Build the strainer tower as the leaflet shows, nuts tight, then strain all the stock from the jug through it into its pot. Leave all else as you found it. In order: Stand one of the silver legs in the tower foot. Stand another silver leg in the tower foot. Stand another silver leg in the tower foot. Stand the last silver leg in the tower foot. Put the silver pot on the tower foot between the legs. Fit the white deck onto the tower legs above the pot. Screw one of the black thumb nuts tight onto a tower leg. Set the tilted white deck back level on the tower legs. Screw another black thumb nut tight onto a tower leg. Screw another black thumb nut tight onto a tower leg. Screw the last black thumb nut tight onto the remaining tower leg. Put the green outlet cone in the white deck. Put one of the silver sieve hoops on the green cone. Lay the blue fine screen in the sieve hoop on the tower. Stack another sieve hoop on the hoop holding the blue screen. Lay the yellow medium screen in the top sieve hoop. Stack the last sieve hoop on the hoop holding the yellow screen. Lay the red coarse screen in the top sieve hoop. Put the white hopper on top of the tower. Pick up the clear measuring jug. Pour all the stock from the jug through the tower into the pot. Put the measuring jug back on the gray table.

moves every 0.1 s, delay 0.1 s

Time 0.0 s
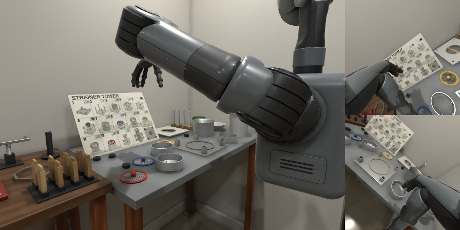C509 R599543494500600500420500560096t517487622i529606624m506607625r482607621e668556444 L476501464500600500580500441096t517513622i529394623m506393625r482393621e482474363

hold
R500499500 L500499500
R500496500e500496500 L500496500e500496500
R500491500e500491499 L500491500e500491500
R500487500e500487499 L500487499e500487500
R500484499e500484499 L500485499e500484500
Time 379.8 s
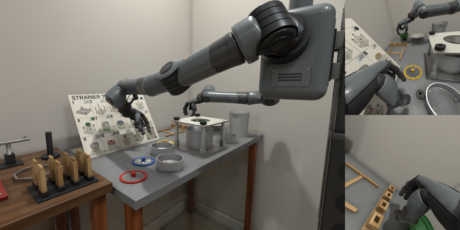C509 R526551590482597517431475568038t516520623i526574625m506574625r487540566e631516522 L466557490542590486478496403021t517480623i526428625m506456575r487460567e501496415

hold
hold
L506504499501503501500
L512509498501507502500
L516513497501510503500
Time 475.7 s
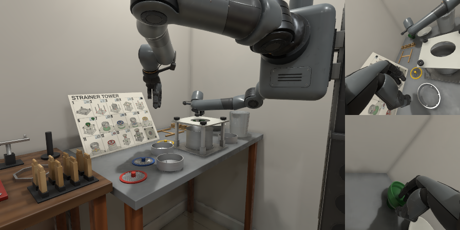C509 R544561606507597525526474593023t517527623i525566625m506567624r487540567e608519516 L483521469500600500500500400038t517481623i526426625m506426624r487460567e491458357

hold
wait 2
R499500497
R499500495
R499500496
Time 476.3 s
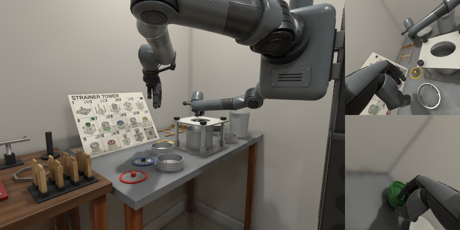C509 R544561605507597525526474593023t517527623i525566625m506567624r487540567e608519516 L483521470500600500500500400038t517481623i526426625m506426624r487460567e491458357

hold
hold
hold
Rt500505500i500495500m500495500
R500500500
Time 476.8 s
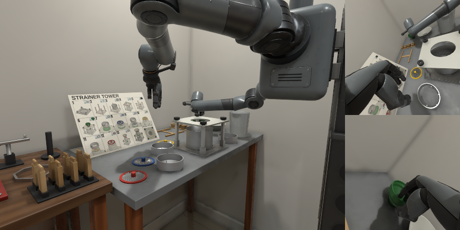C509 R544561604507597525526474593023t517527623i525566625m506567624r487540567e608520516 L483521470500600500500500400038t517481623i526426625m506426624r487460567e491458357

Rt500505500i500495500m500495500
Rt500504500i500495500m500495500
Rt500504500i500495500m500495500
Rt500504500i499495500m500495500
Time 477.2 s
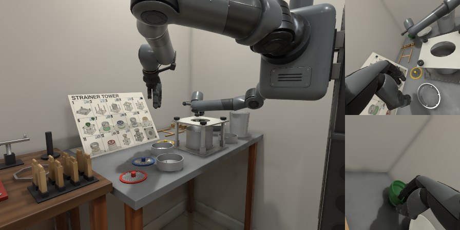C509 R544561604507597525526474593010t517533624i525560625m506560625r487540567e608520516 L483521469500600500500500400038t517481623i526426625m506426624r487460567e491458357

Rt500504500i499494500m500495500
Rt500504500i499494500m500495500
Rt500501500i500497500m500499500
Rt501515494i499493496m500494496r500500498
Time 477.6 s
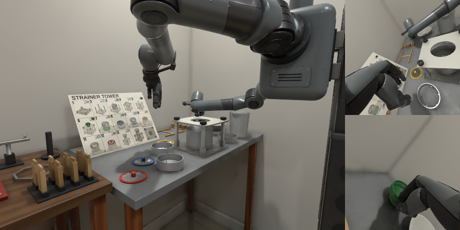C509 R544561604507597525526474593002t517536624i524554625m506555625r487540567e608520516 L483521469500600500500500400038t517481623i526426625m506426624r487460567e491458357

Rt504530486i499486493m500487492r500500497
Rt506539478i498481490m500482489
Rt506536479i498480490r500500497
Rt506536479i498479489m500481489r500500497
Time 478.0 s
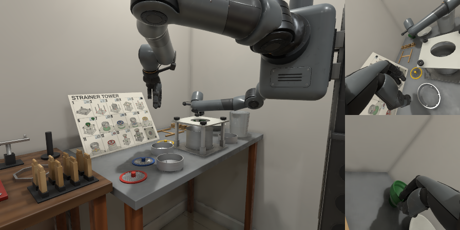C509 R544561604507597525526474593000t517540622i524554625m506554624r487540564e608520516 L483521470500600500500500400038t517481623i526426625m506426624r487460567e491458357

R500494500r500500497
R500485500t506535480r500500497
R500477500500498500500
R500472500500494500500r500501497
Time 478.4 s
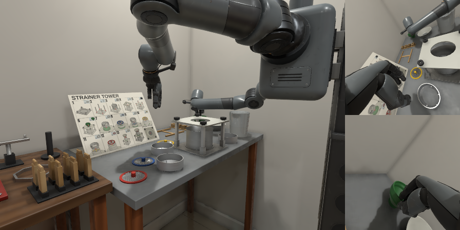C509 R544557604507597525526474593000t517540622i524554624m506554624r487540560e608520516 L483521470500600500500500400038t517481623i526426625m506426624r487460567e491458357

R499469498500489500500
R497466497500484500500
R494464496499482500500r500501498e520496508
R492464494499481500500e517494509
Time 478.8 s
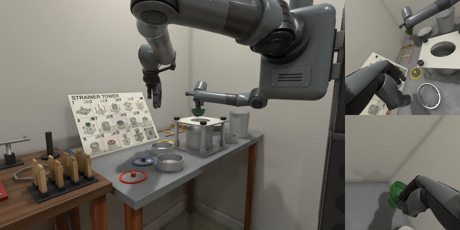C509 R543543604502597526508474596000t517540622i524554624m506554624r487541558e614520518 L483521470500600500500500400038t517481623i526426625m506426624r487460567e491458357

R489465492500481500500e514495507
R487468489500481500500e510495506
R484469486499481500500e507494506
R483471485499482501500
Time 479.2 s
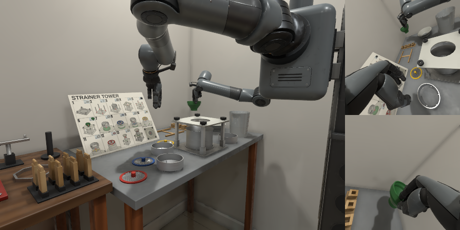C509 R538528599495597525480474594000t517540622i524554624m506554624r487542556e620517522 L483521470500600500500500400038t517481623i526426625m506426624r487460567e491458357

R482473483500481501500
R481476480500481500500
R481478478500481500500
R481480476499481500500
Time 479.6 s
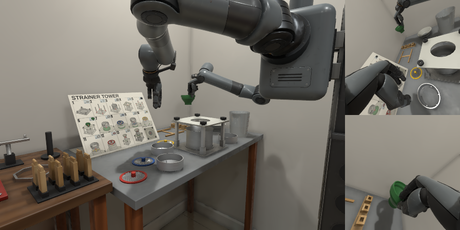C509 R529517591488597523454474585000t517540622i524554624m506554624r487542556e622515524 L483521470500600500500500400038t517481623i526426625m506426624r487460567e491458357

R481483474499481500500
R482485472500481501500
R483486471500481501500
R485488469499481500500
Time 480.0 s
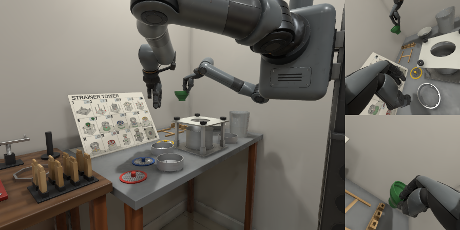C509 R521510579482596519431474568000t517540622i524554624m506554624r487542556e621513525 L483521470500600500500500400038t517481623i526426625m506426624r487460567e491458357

R487491468499481500500e502496503
R489493467499482500500
R491495466499481500500
R493496465499481501500
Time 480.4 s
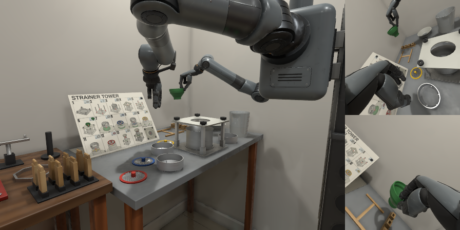C509 R515506564478597512415475546000t517540622i524554624m506554624r487542556e622512526 L483521470500600500500500400038t517481623i526426625m506426624r487460567e491458357

R495497465500481501500
R497498464500481500500
R501500464499481500500
R504501464499481500500
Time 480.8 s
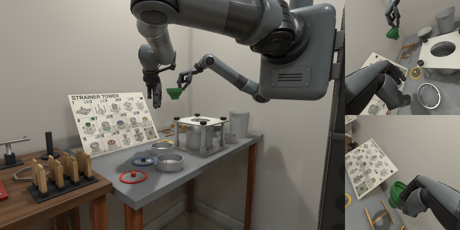C509 R514505548475597506405474519000t517540622i524554624m506554624r487542556e623512526 L483521469500600500500500400038t517481623i526426625m506426624r487460567e491458357

R506502465499481500500
R508503465499481500500
R511504466499481500500
R513505467499481500500
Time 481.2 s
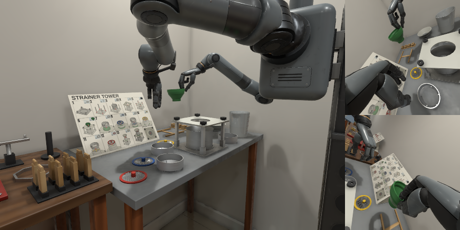C509 R517506532474597498404474492000t517540622i524554624m506554624r487542556e626514525 L483521470500600500500500400038t517481623i526426625m506426624r487460567e491458357

R515505467499481500500
R516506469500481500500
R518506470500481500500
R519507471499481499500
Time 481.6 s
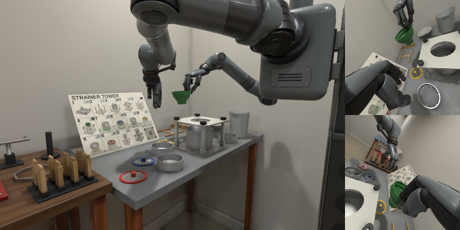C509 R524509518475596491410474464000t517540622i524554624m506554624r487542556e631516523 L483521470500600500500500400038t517481623i526426625m506426624r487460567e491458357

R521509472499481499500
R522509474499481499500
R522510476499482500500
R522512478499483500500
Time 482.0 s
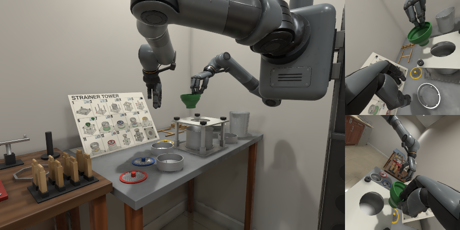C509 R533512505479597484424474440000t517540622i524554624m506554624r487542556e635517521 L483521470500600500500500400038t517481623i526426625m506426624r487460567e491458357

R518512484499486499500
R511511491500489499500
R505508496500493500500
R502504498
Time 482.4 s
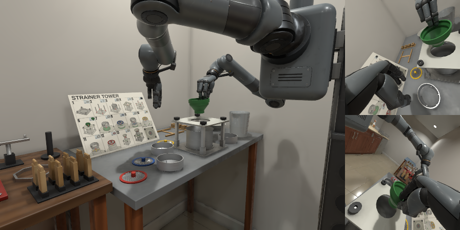C509 R540518499483597481437474427000t517540622i524554624m506554624r487542556e639519519 L483521469500600500500500400038t517481623i526426625m506426624r487460567e491458357

hold
hold
hold
R502511498497500503500
R503523495495500506500
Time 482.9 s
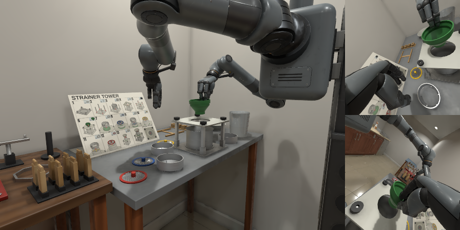C509 R540518499483597480438474426000t517540622i524554624m506554624r487542556e639519519 L483521469500600500500500400038t517481623i526426625m506426624r487460567e491458357

R503528496495500507500
R503529498496500507500
R502530499496500506500
R502528500496500505500
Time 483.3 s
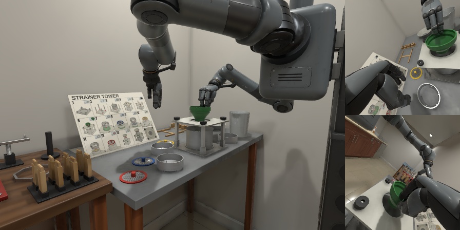C509 R541529497474593473441463428000t517540622i524554624m506554624r487542556e646525511 L483521469500600500500500400038t517481623i526426625m506426624r487460567e491458357

R501521500497500504500
R501514500t507534481i498478489m500481488r500501500
R502506501
R503503502501500499500
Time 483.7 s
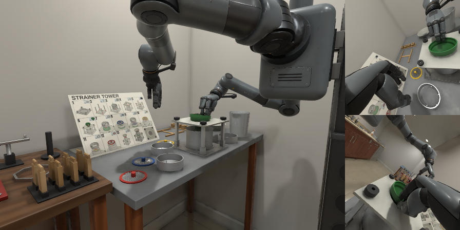C509 R541538497468590469443456430000t517540622i524554625m506554624r486542556e649528505 L483521470500600500500500400038t517481623i526426625m506426624r487460567e491458357

R502503502503500496500
R501502501505500494500t506533482i498476488
R500502500505500494500e495498506
R499502499505500494500
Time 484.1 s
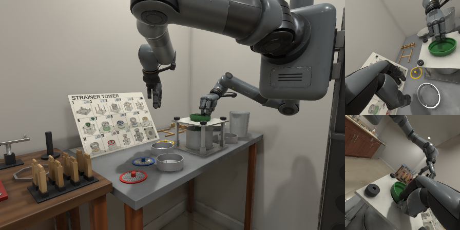C509 R541538498472592473442461429000t518541622i524555625m506554624r486543556e649527507 L483521469500600500500500400038t517481623i526426625m506426624r487460567e491458357

R499503499 L500500500
R499505499
R499505500501500499500
hold
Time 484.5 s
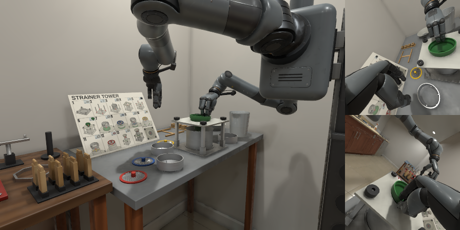C509 R541538497476594477440467427000t518540622i524554625m506554624r486543556e647526509 L483521469500600500500500400038t517481623i526426625m506426624r487460567e491458357

hold
hold
hold
R499504500501500497500
R499504500501500496500
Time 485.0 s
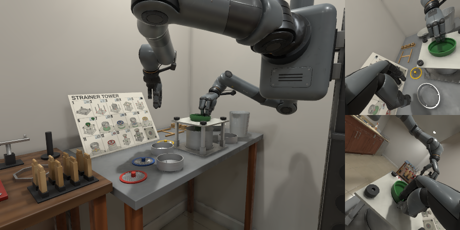C509 R541538497476594478440467427000t518540622i524554625m506554624r486543556e647526509 L483521469500600500500500400038t517481623i526426625m506426624r487460567e491458357

R499503500502500495500
R499502500502501495500
R498502500502501495500
R499502500502500496500
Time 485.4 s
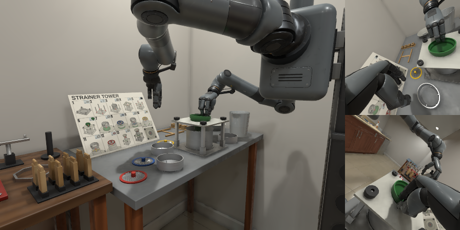C509 R541538497481596480438472426000t518539623i524553625m506553624r486543556e646525511 L483521469500600500500500400038t517481623i526426625m506426624r487460567e491458357

R499502500501500497500
Rt505536480i498478488m500482489
hold
hold
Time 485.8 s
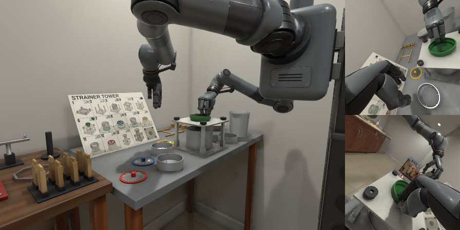C509 R541538497484597481438475426000t518539623i524553624m506553623r486543556e644525512 L483521469500600500500500400038t517481623i526426625m506426624r487460567e491458357

hold
R499500500
hold
R500500501
R501500501
R502500501
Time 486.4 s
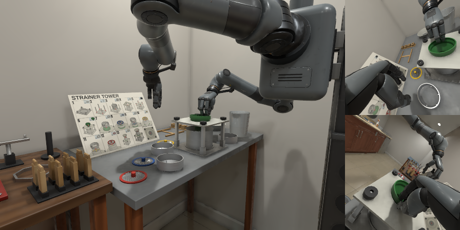C509 R541538497485597481438475426000t517539623i524553624m506553624r486543556e644524512 L483521469500600500500500400038t517481623i526426625m506426624r487460567e491458357

hold
R501499500
hold
hold
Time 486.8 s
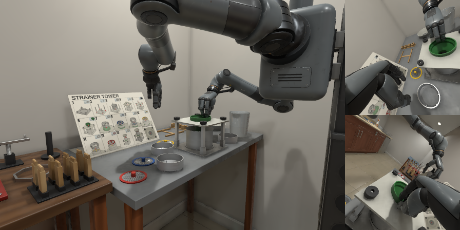C509 R541538497485597481437476426000t517539623i524553624m506553623r486543556e645524512 L483521469500600500500500400038t517481623i526426625m506426624r487460567e491458357

hold
hold
R500501500
R500502500
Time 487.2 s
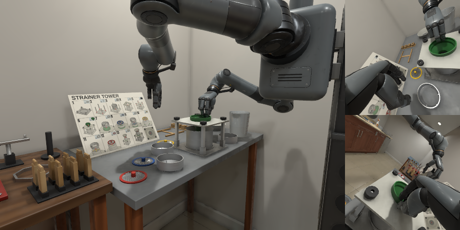C509 R541538497485597481437476426000t517539623i524553624m506553623r486543556e645524512 L483521469500600500500500400038t517481623i526426625m506426624r487460567e491458357

Rm500483490
hold
hold
Rt502519492i499489495m500491495 Lt500496500i499506499m500505500
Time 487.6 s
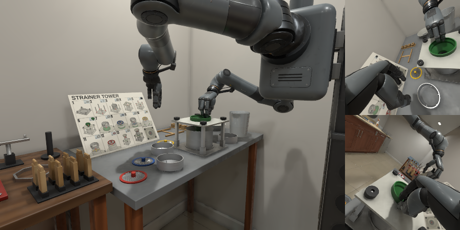C509 R541538497485597481437476426000t517539623i524553624m506553624r486543556e645524512 L483521469500600500500500400038t517481623i526426625m506426624r487460567e491458357

Rt500499500i500499500m500500499
Ri500501500m500501500 Li499505500m500505500
Rt500498500i500501500m500501500 Lt500497500i500503500m500504500
Rt500498500i500501499m500501500 Lt500497500
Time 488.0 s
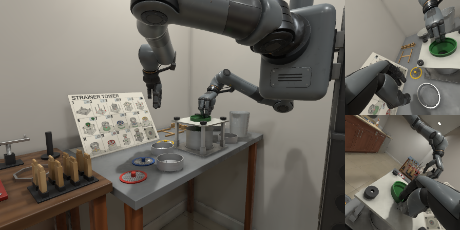C509 R541538497485597481437476426000t517538623i524555625m506555624r486543556e645524512 L483521469500600500500500400030t517477623i525432624m506431624r487460567e491458357

Rt500497500i500502499m500502499 Li500501500
Rt500490501i501510500m500509500r500499504 Lt500499500i500501500
Rt500486501i501513500m500513500r500497506 Lt501491498i500505499m500505498r500500498
Rt500484501i501510500m500509501r500497507 Lt500499500i500501500m500501500r500500501
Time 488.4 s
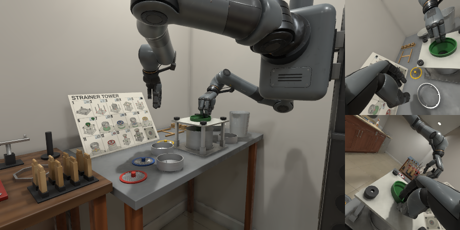C509 R541538497485597481437476426005t517537622i525559624m506558624r486543557e645524512 L483521469500600500500500400025t517475623i525434624m506433624r487460567e491458357

Rt499485501i500503500r500499506 Lt500493499i500503499m500504499r500500499
Rt499487501r500500504 Lt499503501i500497501m500497501r500500501
Rt499488502m500499500r500500503 Lm500498501
R500497501
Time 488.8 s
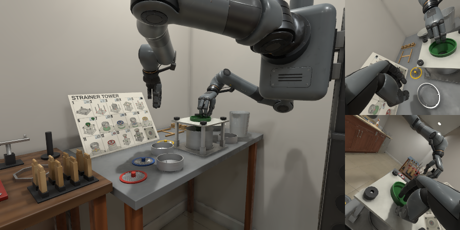C509 R541538497485597481437476426023t517528622i525567625m506567625r487540565e645524512 L483521469500600500500500400017t517469622i525436624m506436624r487460566e491458357

R500487501
R500480501t499496501
R499478502500501500500t500506500
R497484507501503500500t500509500 L501504497
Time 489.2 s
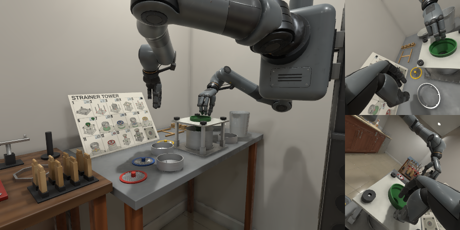C509 R541533498485597481437476426033t516518624i525567625m506566624r487540567e644523514 L483522470500600500500500400023t516473623i525434625m506434625r487460567e491458357

R493492517501505499500 L503511492
R490498528502509498500 L506521486500499500500
R488502537503512497500 L507529481500498500500
R487504543503513497500 L509534477500496500500
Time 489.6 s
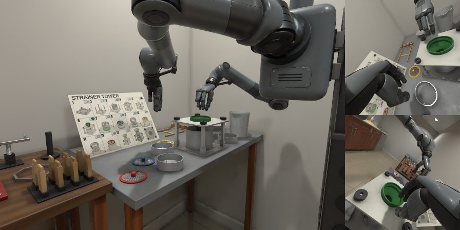C509 R539529505485598484431478431024t517526624i525567625m506566624r487540567e641521517 L484526466500600500500500400023t516473623i525434625m506434625r487460567e491459354

R488506545503514497500 L510537475500495500500
R489507546504515497500 L511538474500496500500
R491507548504515496500 L512537474500496500500
R493507548503515496500 L513534475500495500500
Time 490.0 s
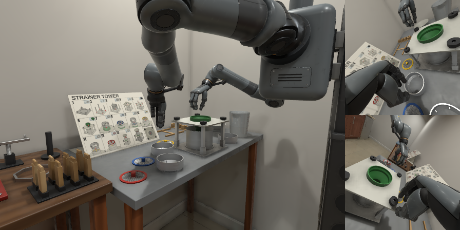C509 R533531525488599491417485446024t517527624i525567625m506566624r487540567e638518521 L488542456500600500506500400023t516473623i525434625m506434625r487460567e495464346

R494507548503515496500 L513530477500495500500
R495507548503514496500 L511523481500497500500
R497507548502514496500 L508516485500498500500
R499508547502514496500 L505510491
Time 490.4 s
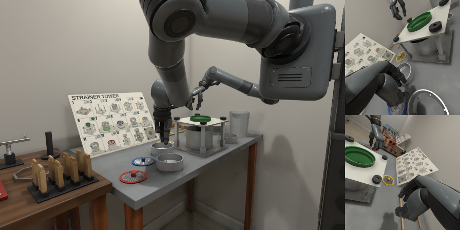C509 R530534546493600497406492465024t517527624i525567625m506566624r487540567e633514524 L493555446500600500513500401023t516473623i525434625m506434625r487460567e498469340

R500507544502514496500 L502504496
R501505537502512497500
R502504528501508498500 L500500500
R502503517501505498500
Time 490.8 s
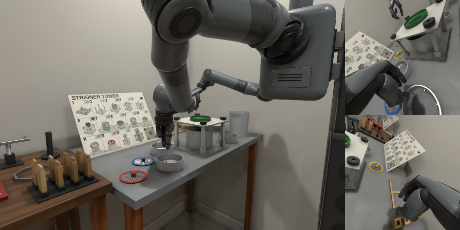C509 R530537565499600499401498485024t517527624i525567625m506566624r487540567e628510527 L495558443500600500513500401023t516473623i525434625m506434625r487460567e500469338

hold
hold
hold
hold
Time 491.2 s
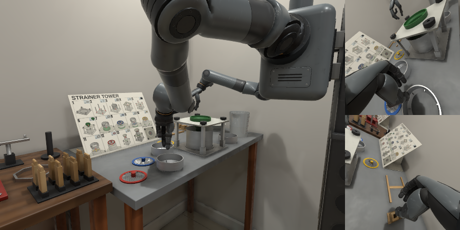C509 R530538570500600500401500489024t517527624i525567625m506566624r487540567e627509528 L495558443500600500513500401023t516473623i525434625m506434625r487460567e500469338

hold
L503505506
R500500500 L505511510
L504518507
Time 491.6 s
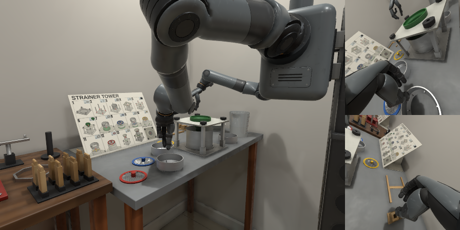C509 R530538570500600500401500489024t517527624i525567625m506566624r487540567e627509528 L496559445500600500513500401023t516473623i525434625m506434625r487460567e499471339

L502522502500499501500
L501521500
L500518500500500500500
L500510500
